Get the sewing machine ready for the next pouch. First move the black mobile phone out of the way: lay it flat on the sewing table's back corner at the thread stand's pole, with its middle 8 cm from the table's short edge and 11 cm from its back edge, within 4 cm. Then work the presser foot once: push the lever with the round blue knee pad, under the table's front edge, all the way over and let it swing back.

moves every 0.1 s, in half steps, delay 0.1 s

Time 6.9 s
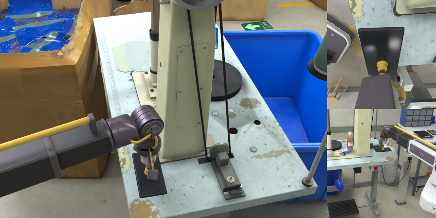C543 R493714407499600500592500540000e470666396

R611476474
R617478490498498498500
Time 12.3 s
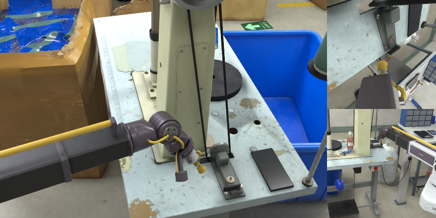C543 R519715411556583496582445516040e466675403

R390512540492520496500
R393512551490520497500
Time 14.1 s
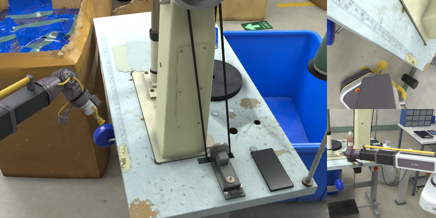C543 R445735479556582485570444456040e405692467

R461550602528516495500
R465554600528516495500
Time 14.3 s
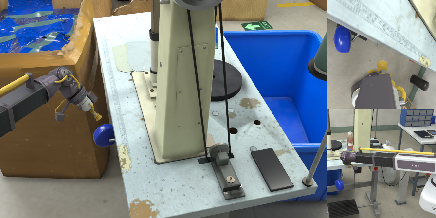C543 R441739489556582489566447447040e401696474

R467558600528516493500
R471564599530518494500
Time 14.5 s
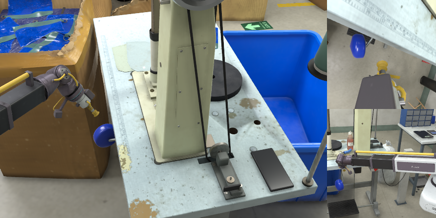C543 R437745499558581494562451438040e398702482

R471568595530516494500
R476580581528516495500
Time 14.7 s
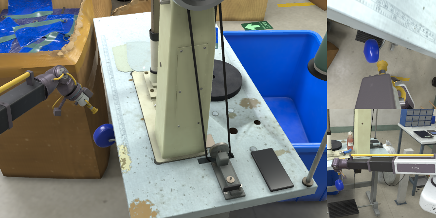C543 R434751508559580498557457430040e396708489

R481590567526516495500
R496602542524514495500
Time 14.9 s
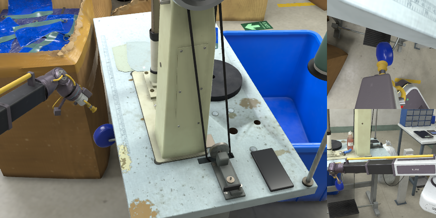C543 R432759516561579503552463423040e393717494

R513604519522512495500
R528592499516508497500
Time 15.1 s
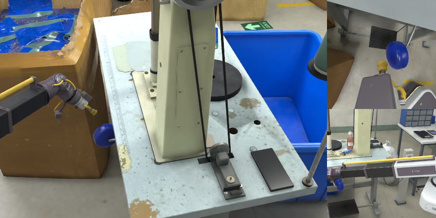C543 R432769520563578506548468418040e394726495

R534574496
R532554498504502500500
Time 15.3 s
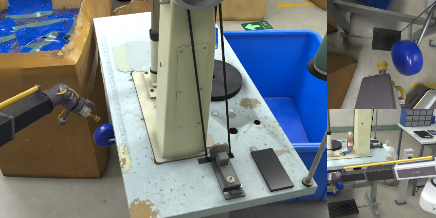C543 R435778520564577508545472415040e396734494

R528540499
R518524501
